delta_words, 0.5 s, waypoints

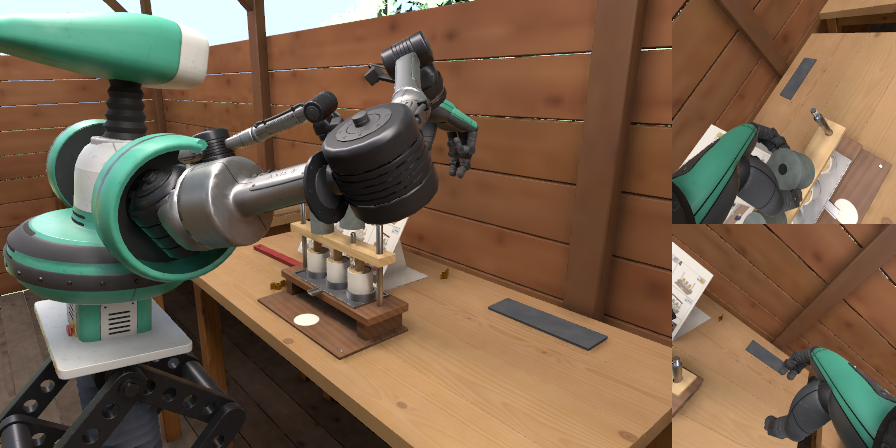R 185 166 864, 0 100 0, 81 0 59, 60, tips 15 9 124, 23 84 125, 6 84 125, -10 40 66, -21 39 59. L 29 270 1060, -21 98 -5, -95 -21 -21, 51, tips 15 -14 124, 24 -80 126, 6 -80 125, -10 -43 56, -22 -41 51. Base. Camera 553, -1 28 96, 100 3 0

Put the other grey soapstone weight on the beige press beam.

R right 0t500500500r500500500l500500500 L down 10 near 1 tipright 1 close 15t502477496i499512499m500512498r500501500l500500500 B500500500
